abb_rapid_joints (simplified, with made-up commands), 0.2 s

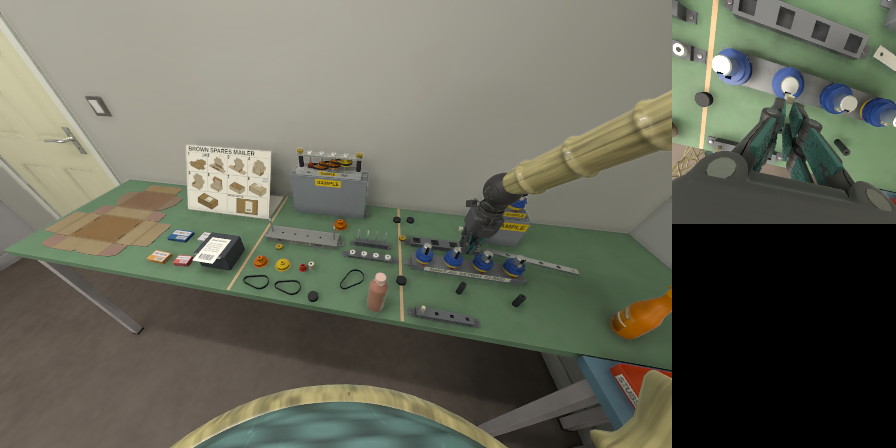R joints 152 33 -7 116 -49 -33 -149, 634 -469 1036, 9 -2 -100, -24 -97 0, 8. Torso joints 718. Base. Camera 135 -6 1575, 76 -4 -65, -5 -100 0
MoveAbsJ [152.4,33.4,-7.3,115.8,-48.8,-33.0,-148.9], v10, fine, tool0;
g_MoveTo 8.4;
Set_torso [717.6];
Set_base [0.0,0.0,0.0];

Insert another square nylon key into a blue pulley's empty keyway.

MoveAbsJ [152.9,31.1,-9.8,118.5,-51.6,-26.2,-145.8], v60, fine, tool0;
g_MoveTo 6.6;
Set_base [0.1,0.0,0.0];
